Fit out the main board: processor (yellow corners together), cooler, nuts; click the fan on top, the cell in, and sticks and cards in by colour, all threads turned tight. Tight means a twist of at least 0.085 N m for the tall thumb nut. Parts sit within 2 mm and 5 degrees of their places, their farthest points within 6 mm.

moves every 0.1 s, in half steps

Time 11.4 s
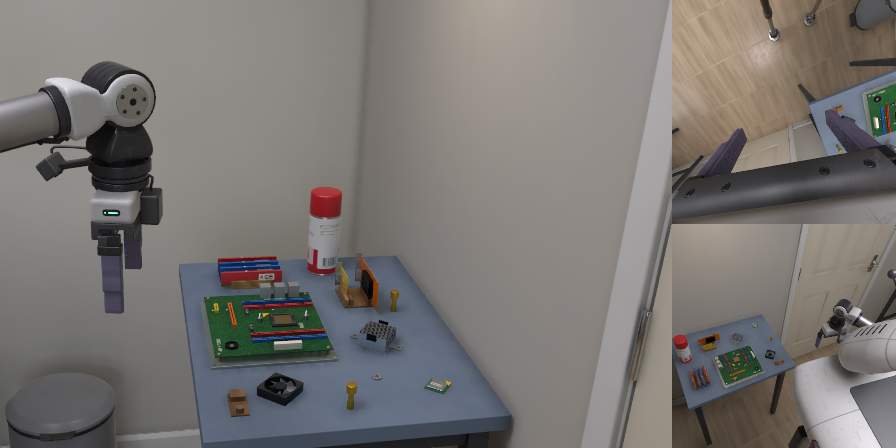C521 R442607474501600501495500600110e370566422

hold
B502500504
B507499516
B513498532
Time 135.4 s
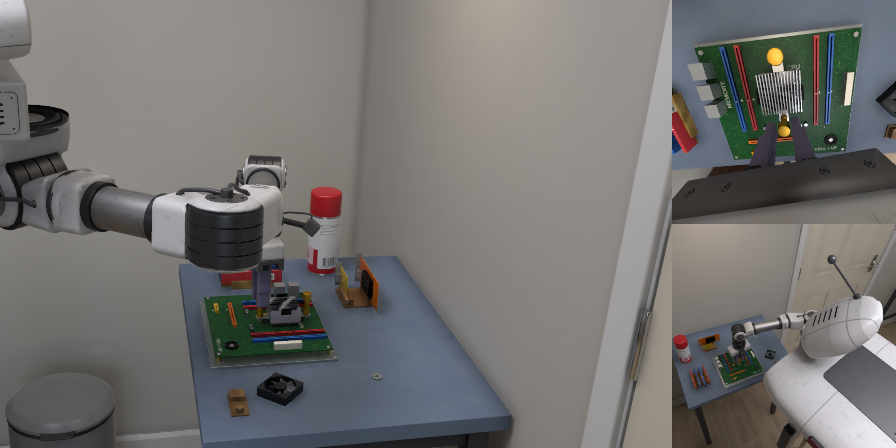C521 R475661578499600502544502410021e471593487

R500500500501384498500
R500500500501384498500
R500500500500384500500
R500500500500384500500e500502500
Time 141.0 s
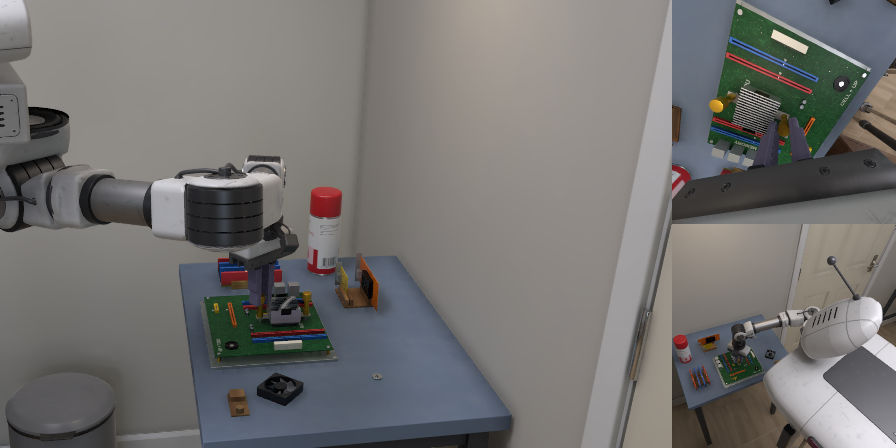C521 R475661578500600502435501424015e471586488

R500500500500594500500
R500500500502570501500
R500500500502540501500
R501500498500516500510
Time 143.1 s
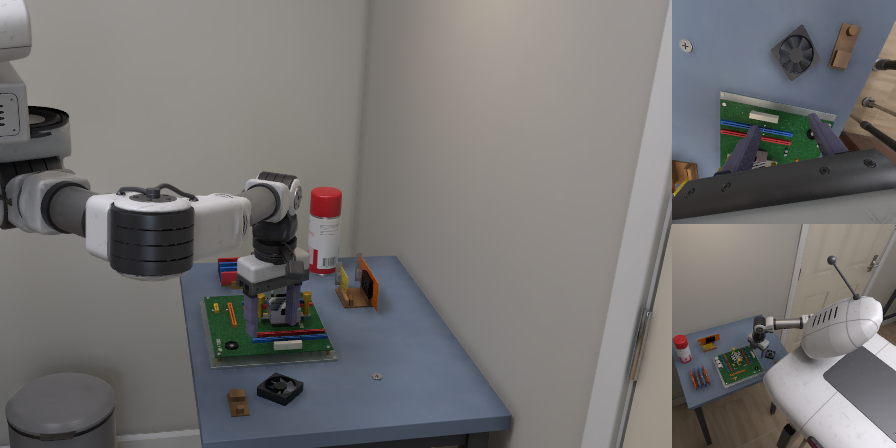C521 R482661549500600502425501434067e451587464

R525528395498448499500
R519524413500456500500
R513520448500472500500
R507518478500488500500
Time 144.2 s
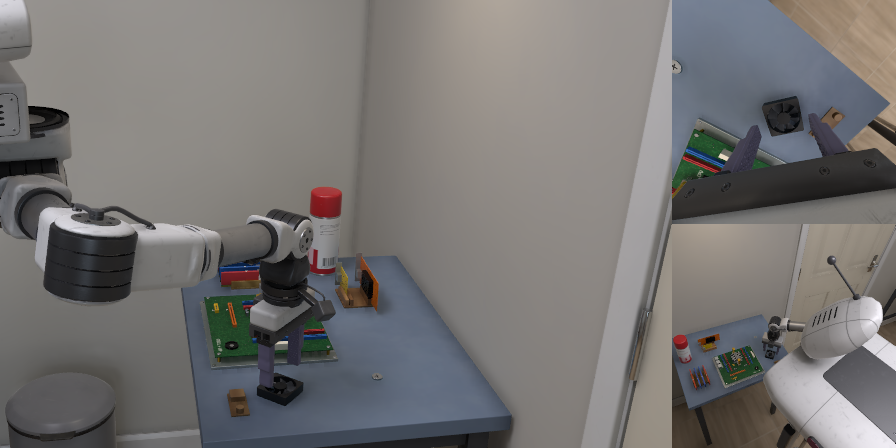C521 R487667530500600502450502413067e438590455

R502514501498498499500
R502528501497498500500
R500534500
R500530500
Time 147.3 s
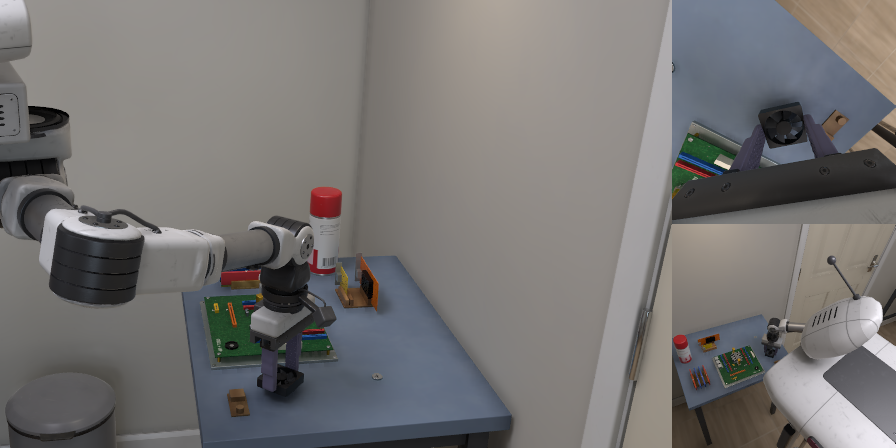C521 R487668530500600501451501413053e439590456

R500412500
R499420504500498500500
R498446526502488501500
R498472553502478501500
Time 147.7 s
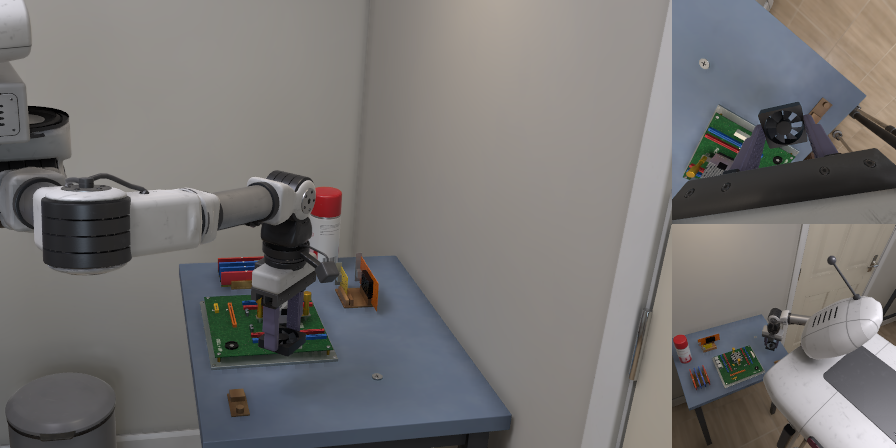C521 R487653531500600501452501412053e438581457

R497492585504466501500
R495498608506454499500
R495500622507450500500
R495500625507448500500e584522574
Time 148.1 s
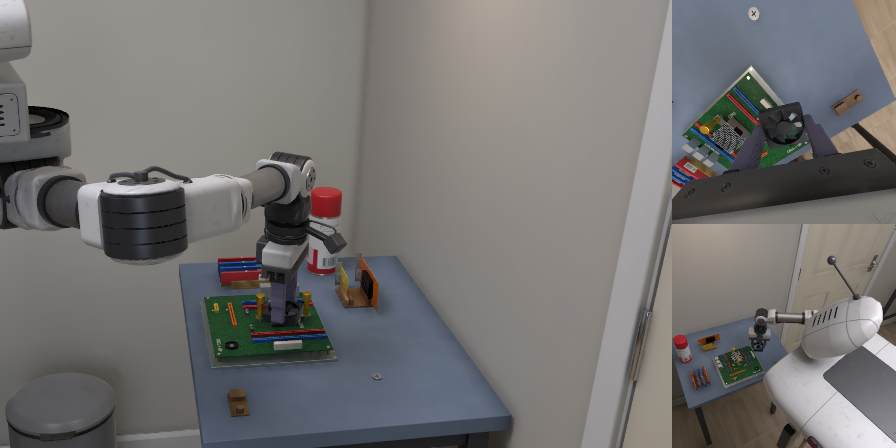C521 R486651550499600504478504402053e453582468

R495502622507448500500
R495502615507452498500
R494510592507462498500
R496522564504474498500
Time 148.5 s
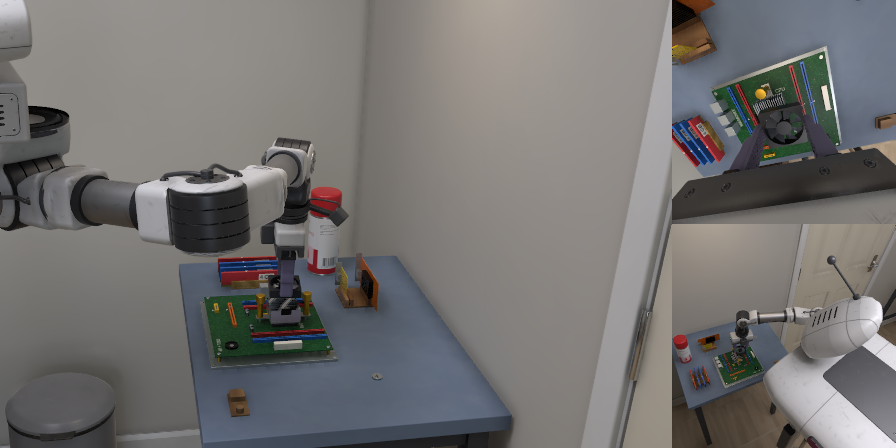C521 R485651575498600508514508401053e468586484

R499528532503486500500
R500528510
R500516500
hold
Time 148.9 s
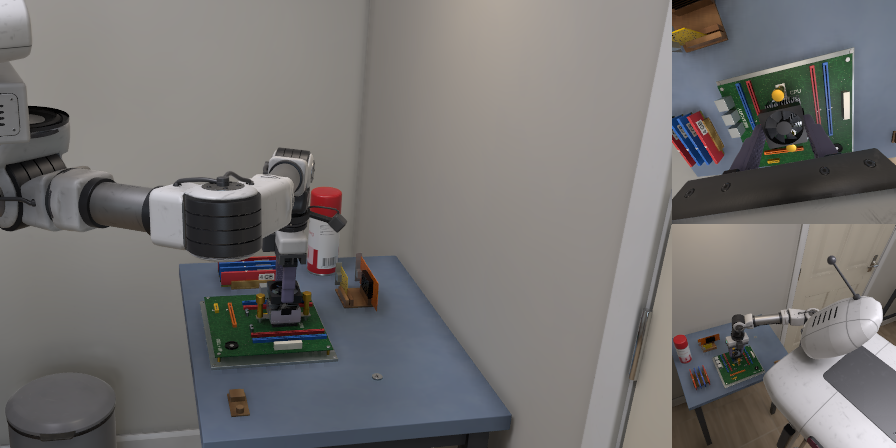C521 R485657581497600509523510403053e470589487

R500500500
hold
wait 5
R501508498
R501516498
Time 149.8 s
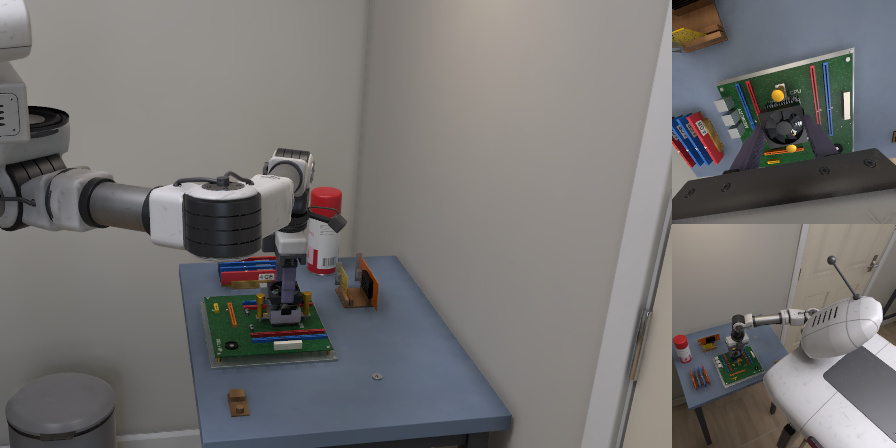C521 R485658581497600509523510403053e470589487

R500514497501500498500
R500508497
R500504497496500499500
R501504498490500497500
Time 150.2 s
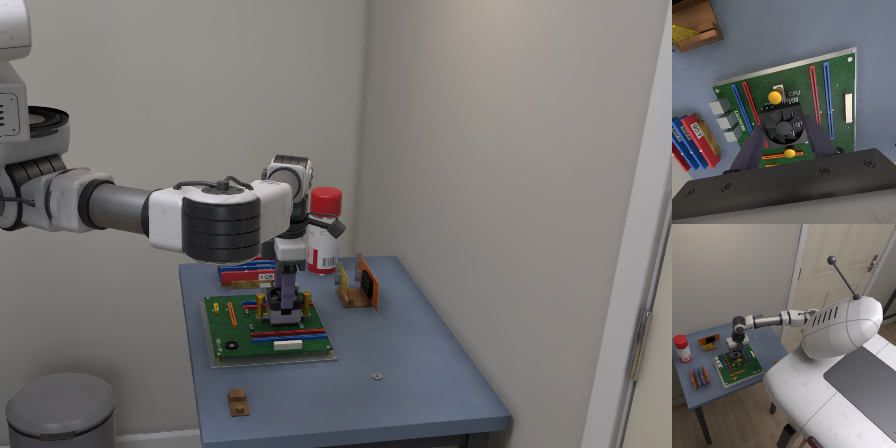C521 R485660580498600509523509403053e470590487

R501506498488500496500
R501506498490500497500
hold
R501504498497500500500
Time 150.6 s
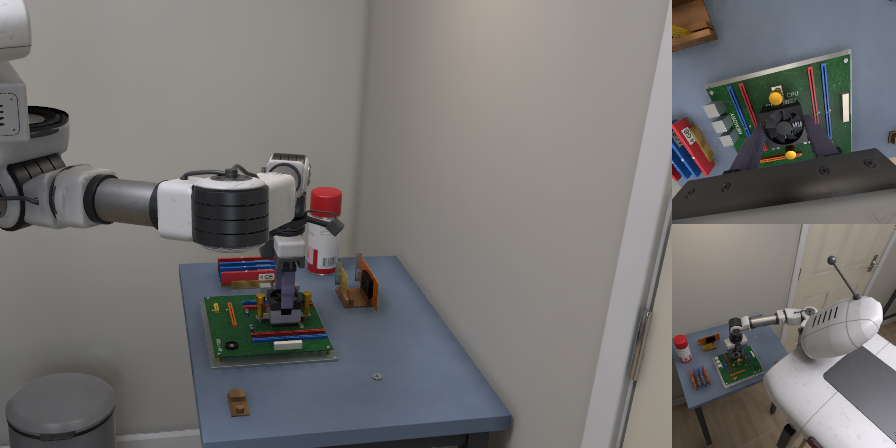C521 R485661580500600502523502403053e472588491

hold
hold
R501510498
R501518498
R500526500
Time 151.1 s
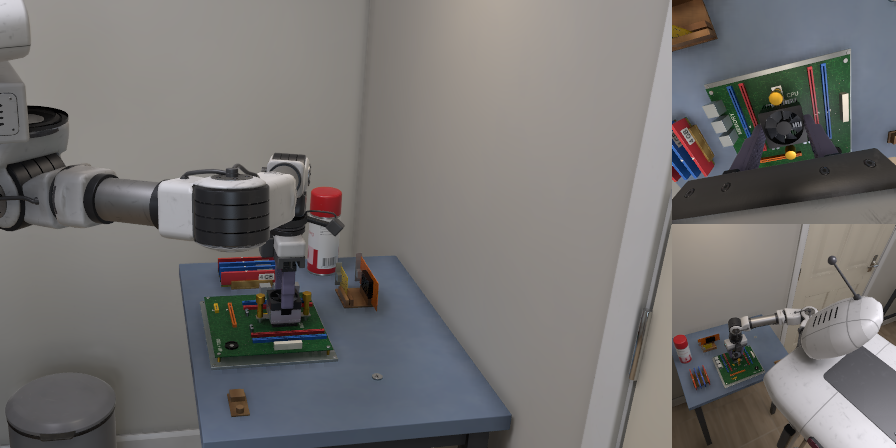C521 R485661580500600501523502403053e473588492

R500534500
hold
hold
hold
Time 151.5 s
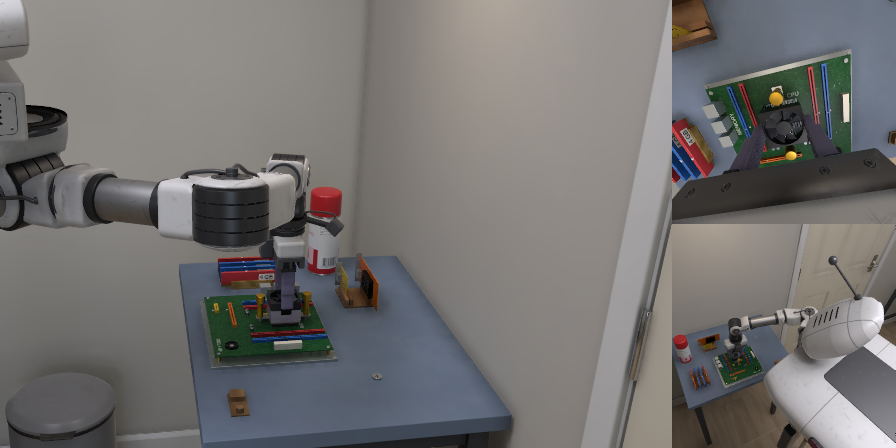C521 R485661580500600501523501403053e473588492

R501524498
R500514500
R500506500
R500498500
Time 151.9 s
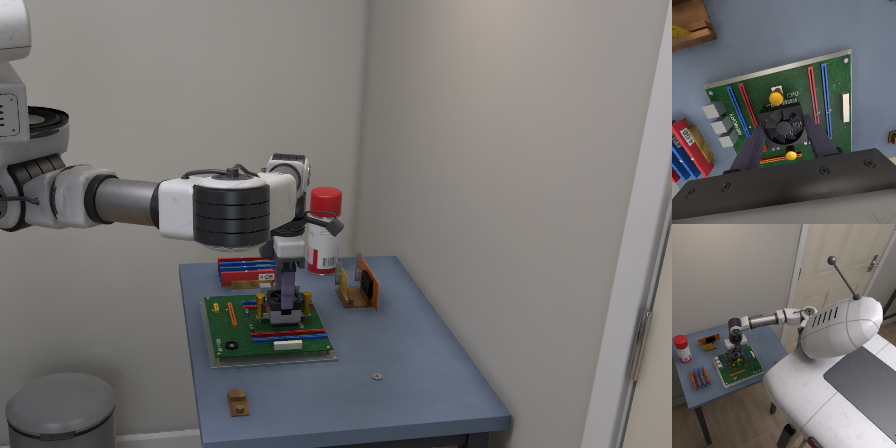C521 R485661580500600501523501403053e473588492

R500496500
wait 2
R500498500500500500510
R500500500500500500508
hold
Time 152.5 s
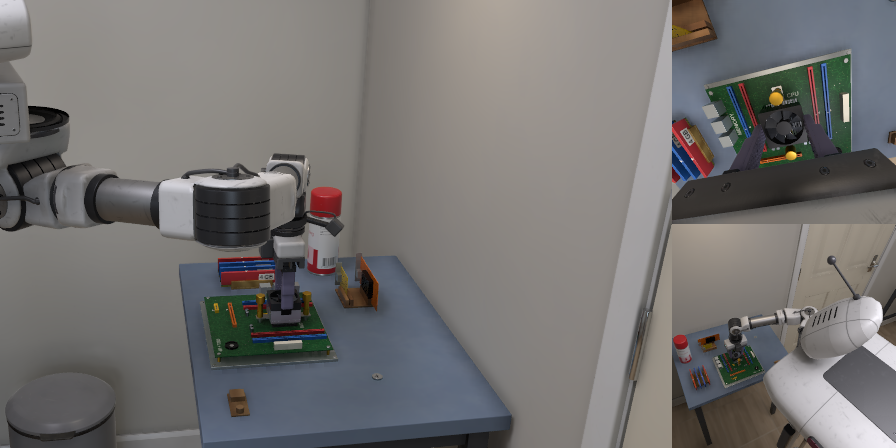C521 R485661580500600501523501403054e473588492

hold
hold
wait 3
R500488500
R501474498500498500496
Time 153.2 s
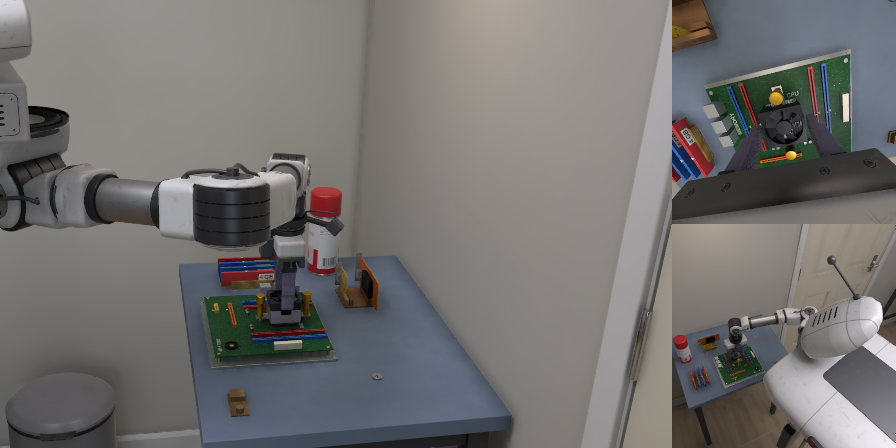C521 R485660580500600501523501403061e473587492

R508468493500492500500
R516472485497482500500
R540482465497458500500
R562494446494434501500
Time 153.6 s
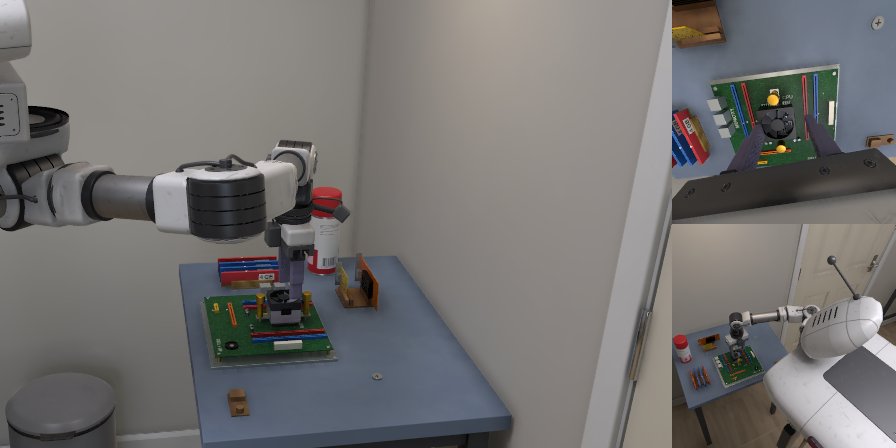C521 R489654577500600500538500408057e471584489

R575500431493418502496
R580502427492410501500
R583502427490406503496
R585502428492406504500
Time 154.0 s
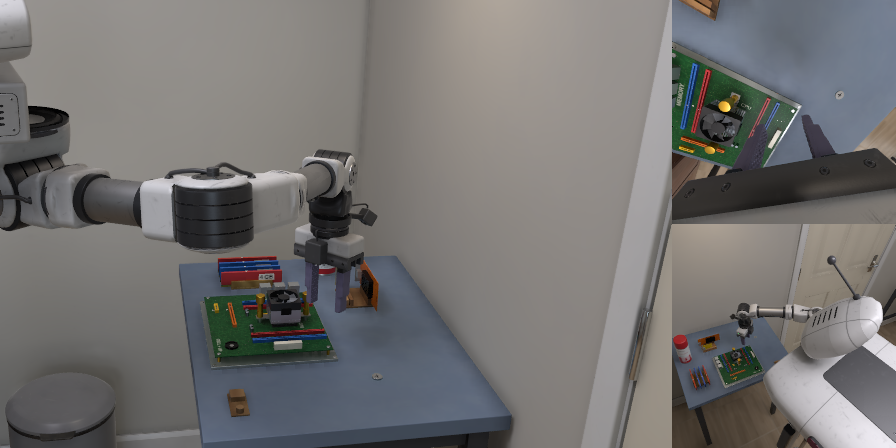C521 R506655562501600495585497448049e468585484

R584514425491406506496
R580532427491410506500
R567556442491424506496
R551570458493444502500e506542502
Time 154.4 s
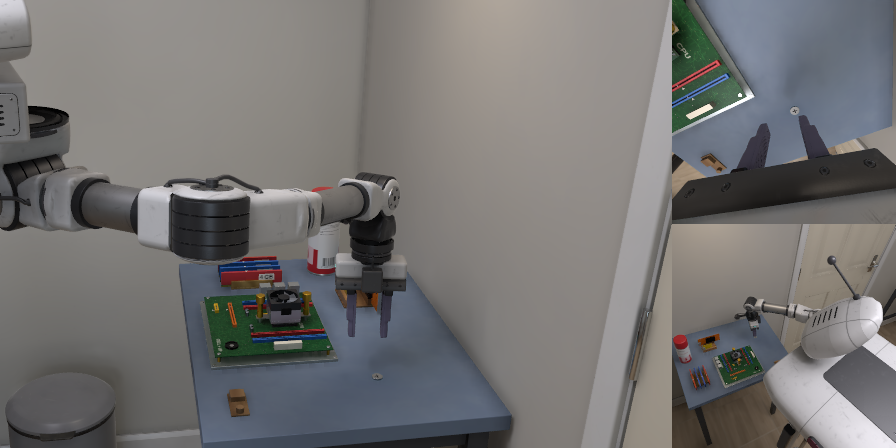C521 R522661548502600490600499508041e467589483

R527562477496468502496
R510540493499486502500
R503518500500496500496
R500506500
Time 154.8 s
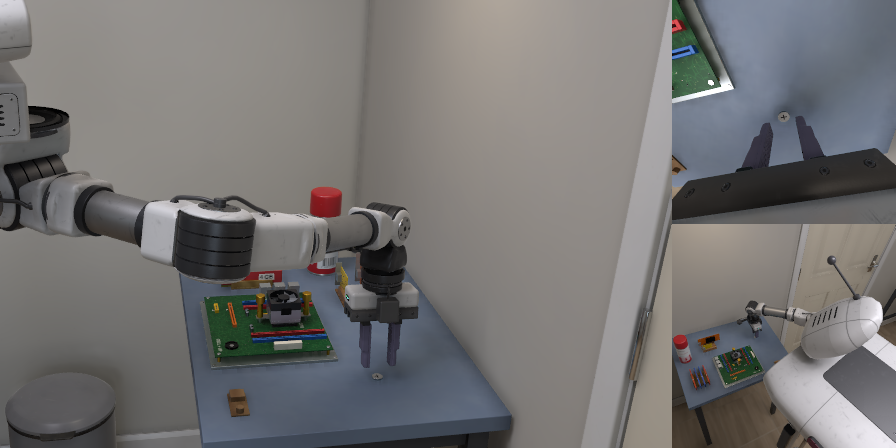C521 R526670545502599489597500523033e468595483

R500500500500500497496
hold
R500500500500500500500
hold
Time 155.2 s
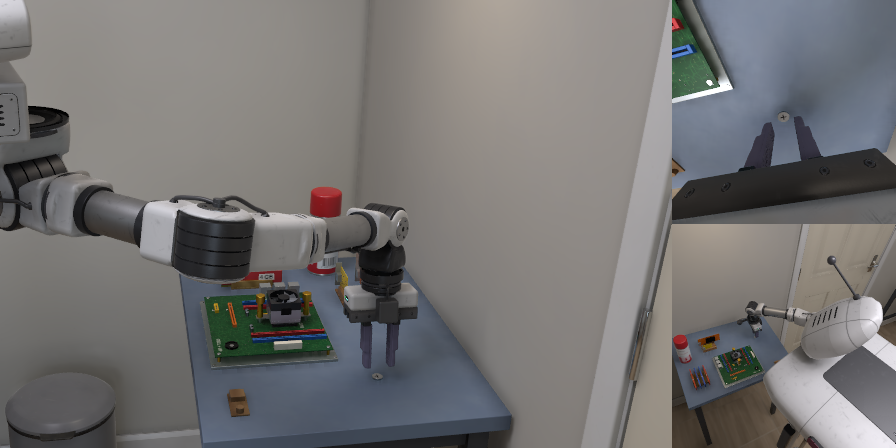C521 R526670545503599489597499523029e468595483

hold
hold
R499500502500500500497
hold
hold
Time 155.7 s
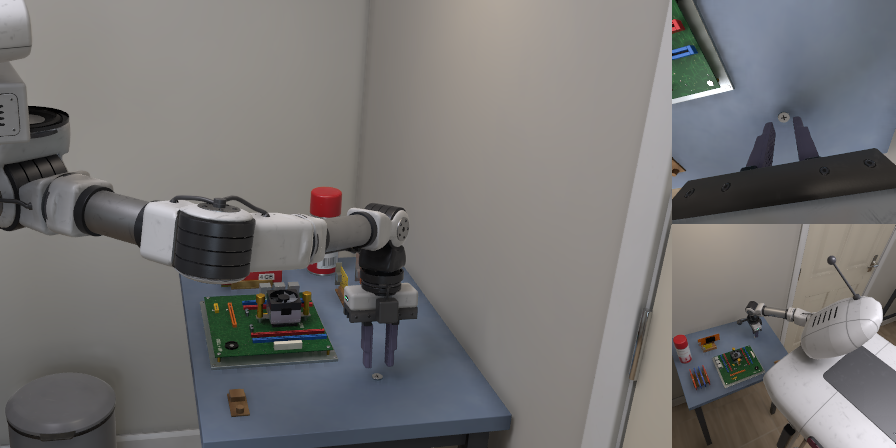C521 R526670545503599489597499523026e468595483

hold
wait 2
R500516497
R500530497502502501500
R500532500
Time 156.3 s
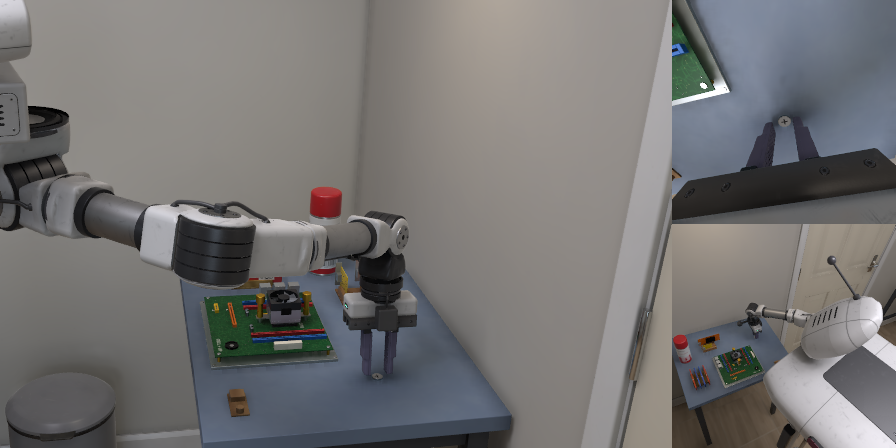C521 R526674545503599490597500523026e468597483

R502520501
R500510500
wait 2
R500504500500500500496
hold
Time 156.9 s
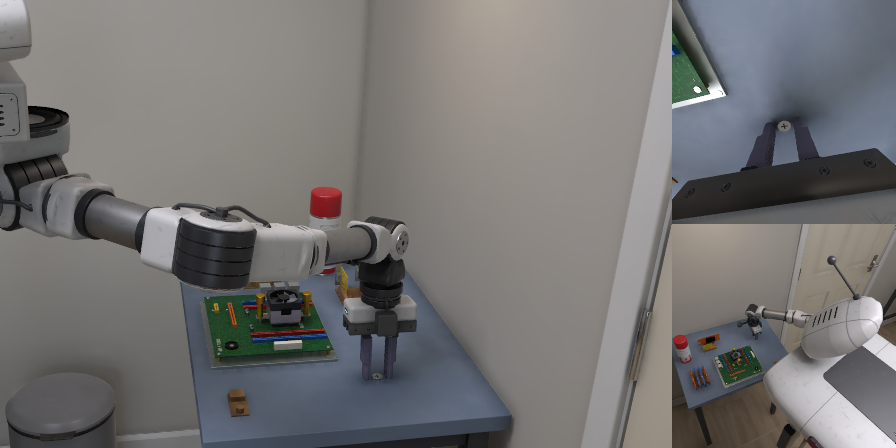C521 R526676545503599490597500522026e468598483

hold
hold
R501504498500500500496
hold
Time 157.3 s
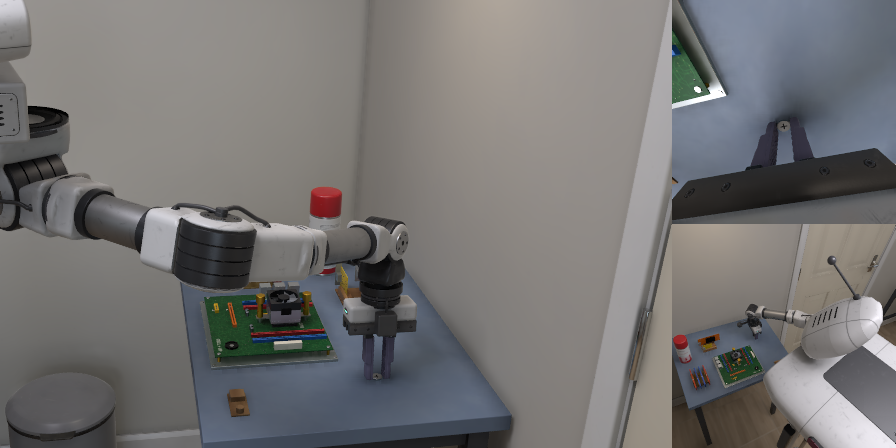C521 R526676545503599490597500522018e468598483

R501504498500500500496
hold
R500504500500500500496
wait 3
R500488500
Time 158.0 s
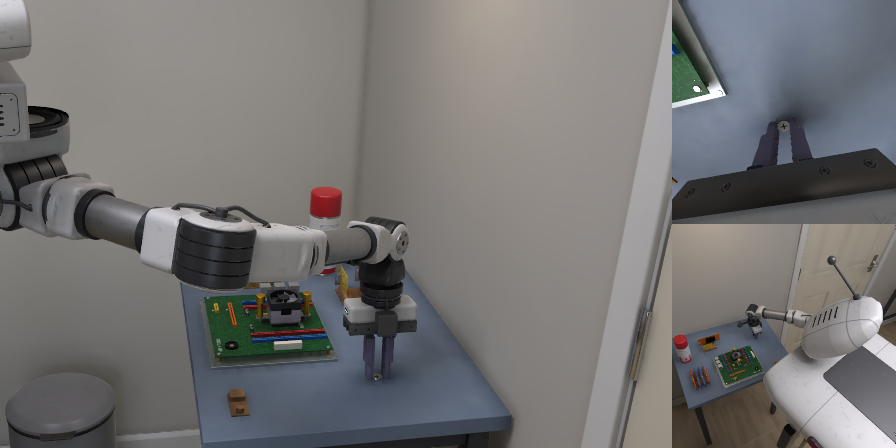C521 R526676545503599490597500522016e468598483

R500472500
R500452500
R494442501
R475458504
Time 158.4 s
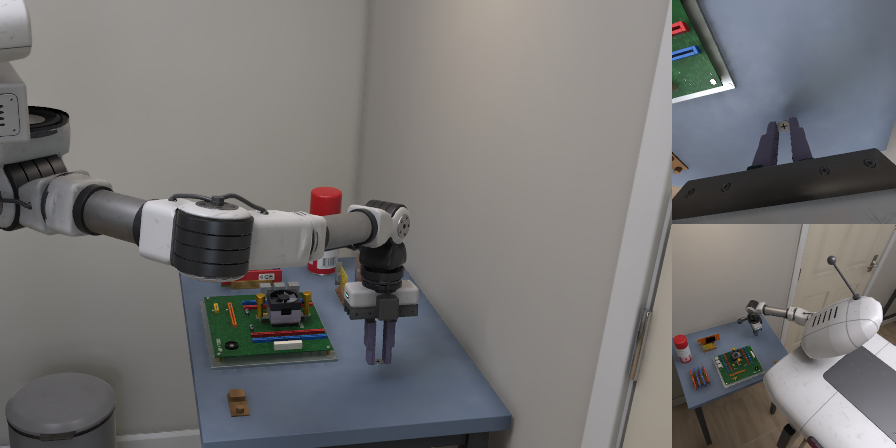C521 R526667545503599490597499522016e468593482

R449482509502500501500
R415496515503500502500
R390500518503500502500
R377502522506500502500
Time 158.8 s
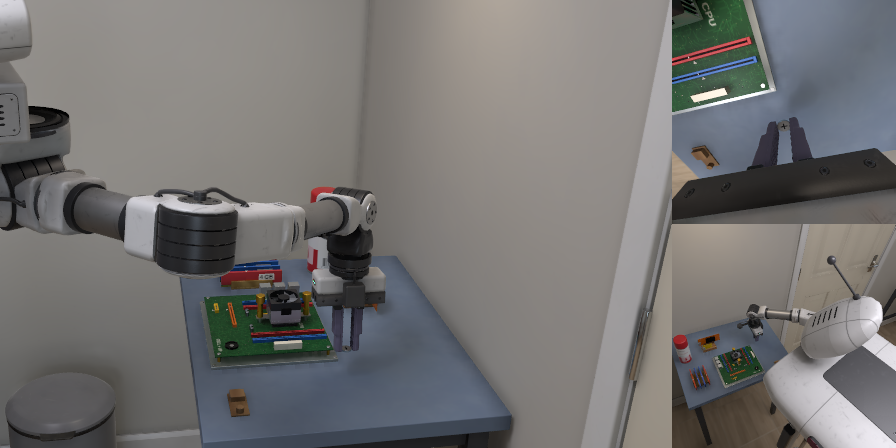C521 R513665547502600491597500523016e463590476

R373502524
R372500523505500504500e474502471
R373500524505500504500e479508475
R379502523506502502500
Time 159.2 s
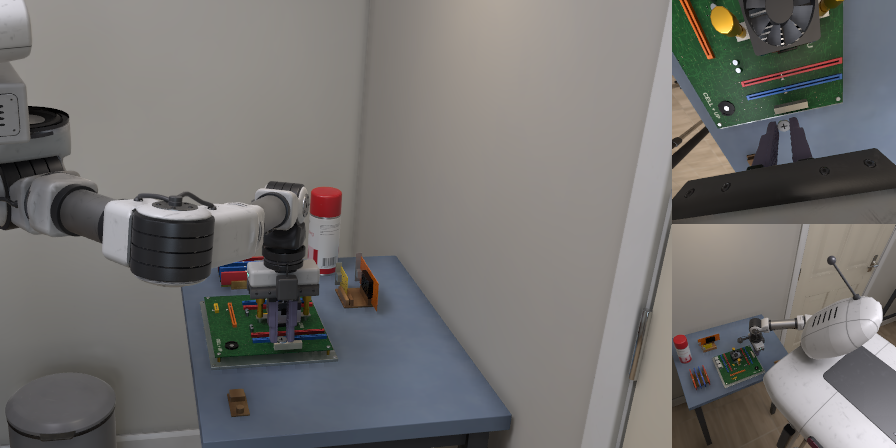C521 R486665552502600495597500523016e457591470

R391504520506502502500
R421514514
R454520509
R482514504
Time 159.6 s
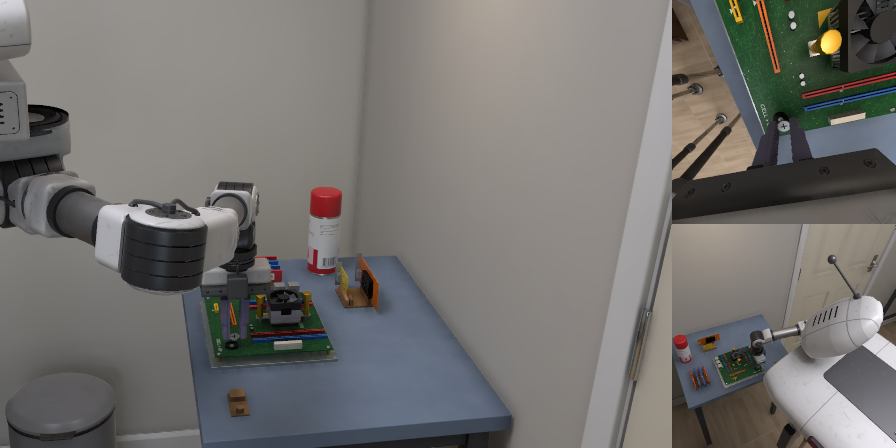C521 R465667555501600498598500522016e456592468

R496504502502498501500
R500500500
R500500500500500500500
hold
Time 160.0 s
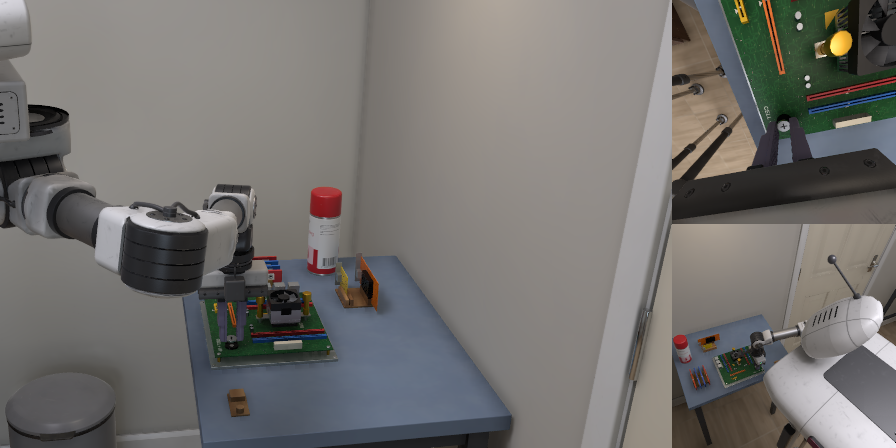C521 R465668555500600498597500523016e456593468

hold
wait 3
R500506500
R501512498
R501514498
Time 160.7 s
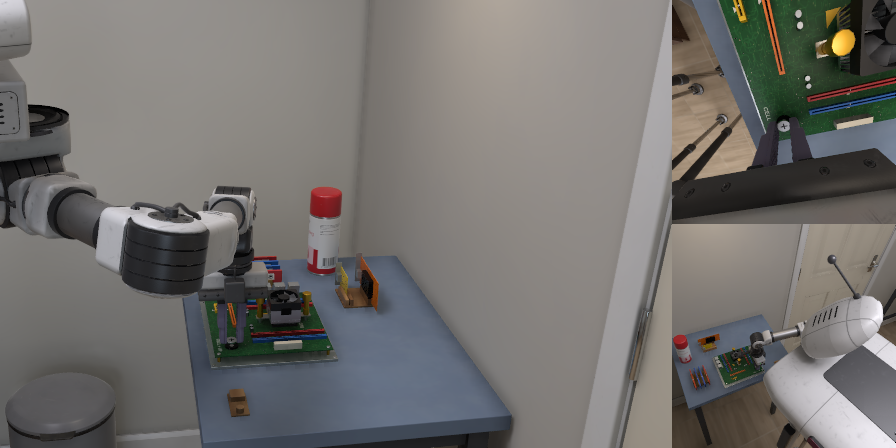C521 R465669555500600498597500522016e456593468

R501510498498500499500
R501504498494500498500
R501502498491500499500
R501502498490500497500
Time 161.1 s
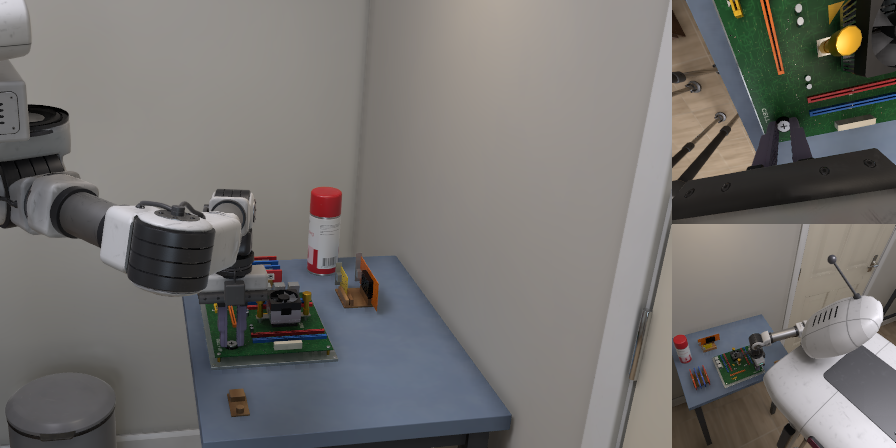C521 R465670555501600495597500523016e458593470

R501502498490500497500
hold
hold
hold
R501502498498500499510
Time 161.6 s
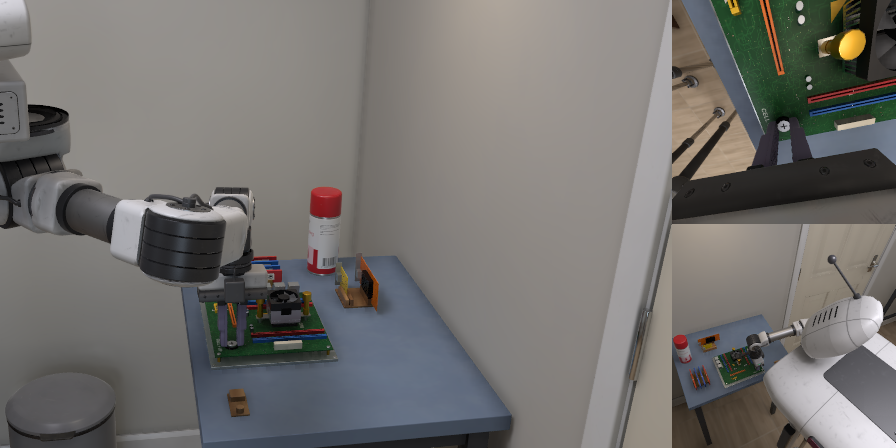C521 R465670555502600490597500523016e460592473

R501502498498500499505
hold
R500502500
hold
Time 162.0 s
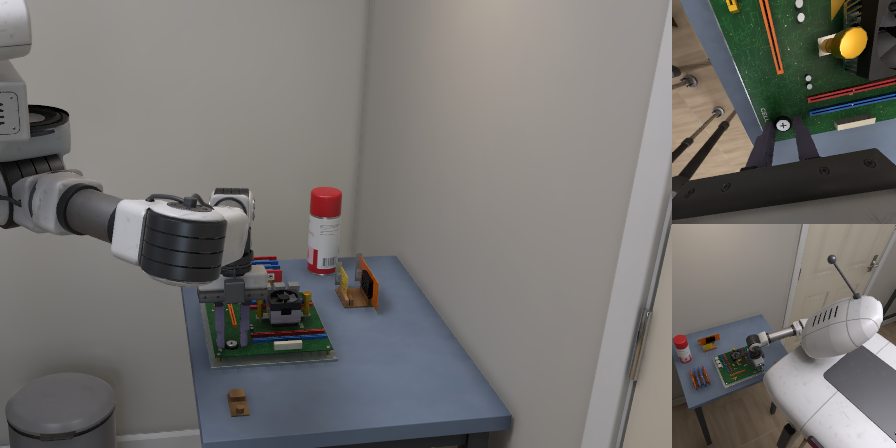C521 R465670555503599490597500523026e460592473

hold
hold
hold
R500498500508500503500
R499496502514500505500
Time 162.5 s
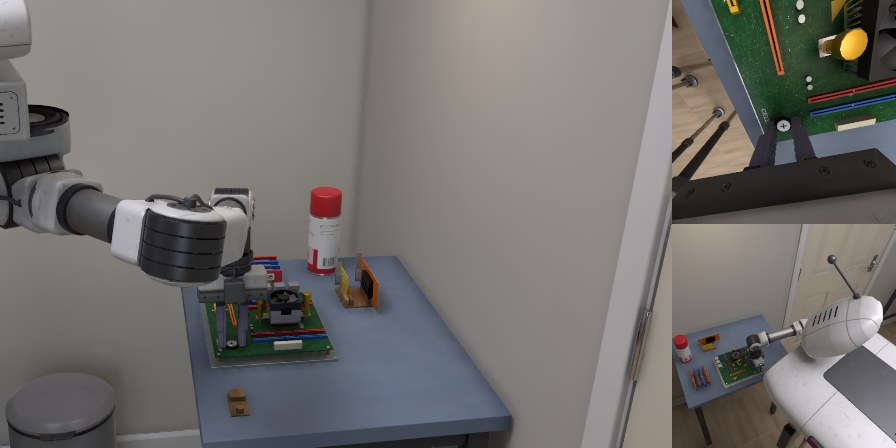C521 R465670555502600491597500523021e460592472

R499494502516500505500
R499492502515500503500
hold
R500498500504500501500
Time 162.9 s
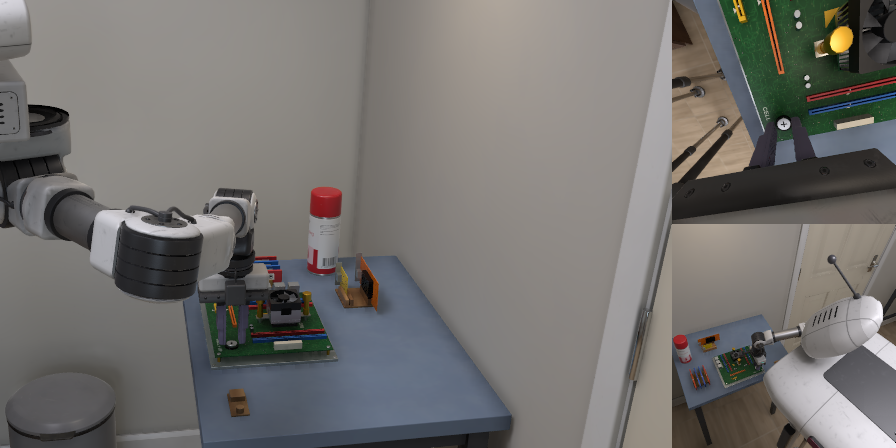C521 R465669555500600501597500522021e454594467

hold
hold
R500500500500500500496
hold
hold
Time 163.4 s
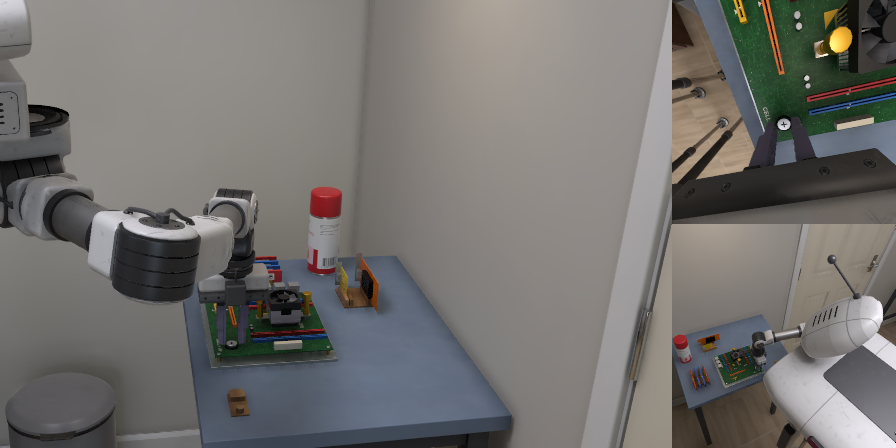C521 R465669555499600502597500522021e454594466

hold
R500500500500500500496
hold
R500502500
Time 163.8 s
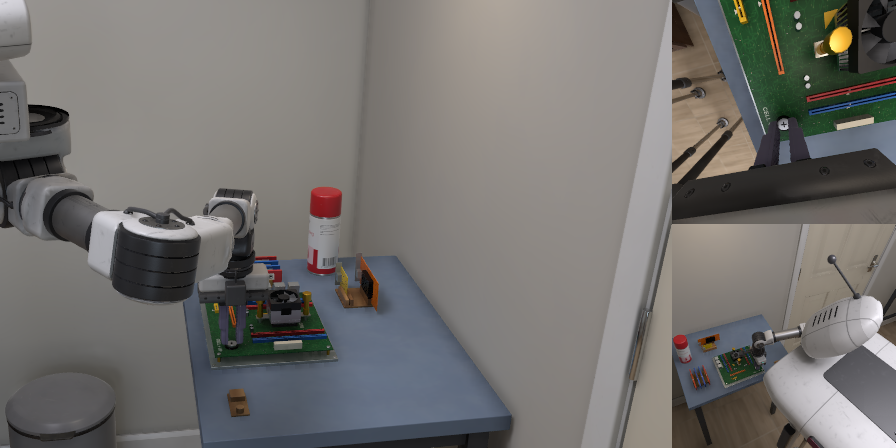C521 R465669555499600502597500522013e454594466

R500504500
R500508500
hold
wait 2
R500510500
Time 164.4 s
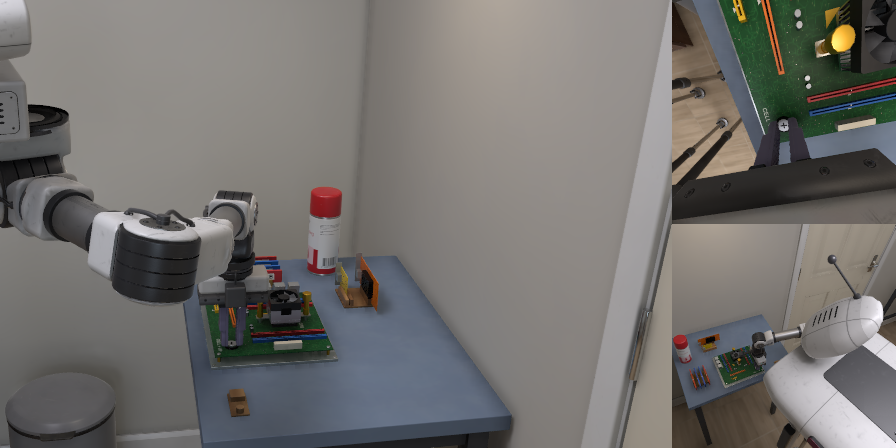C521 R465669555500600502597500522013e454595466

R500518500
R500526500
R500532500
R500534500
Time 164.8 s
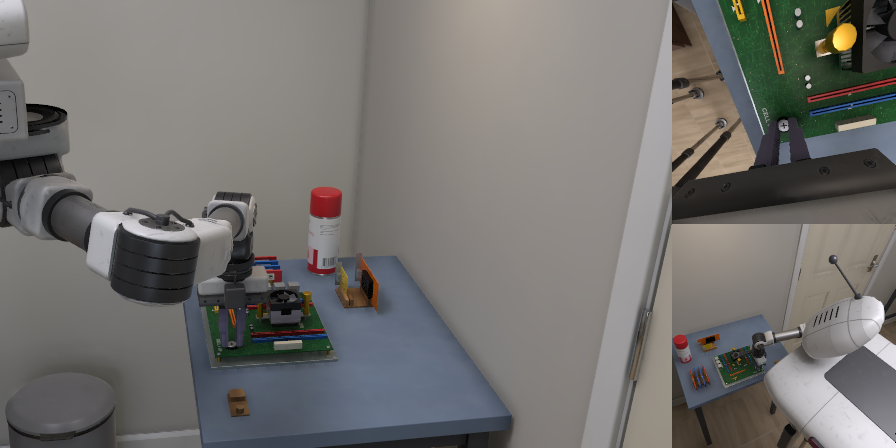C521 R465670555500600502597499523013e454595466

R500534500499500502500
hold
hold
R500520500
